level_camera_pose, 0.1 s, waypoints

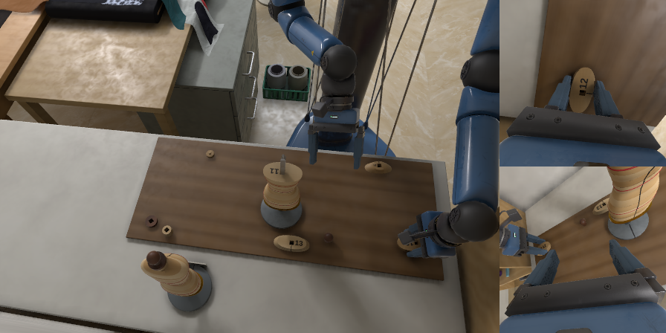R 154 736 411, -2 71 -70, -91 27 30, 94. L 343 865 246, -14 98 11, 3 -10 99, 44. Base. Camera 891, -6 88 48, 100 6 0
R539684353498571430409527530094 L586716312486598511503490599044 B500500500

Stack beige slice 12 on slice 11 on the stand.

R539684353498571430408527530094 L585711311487598511502489599038
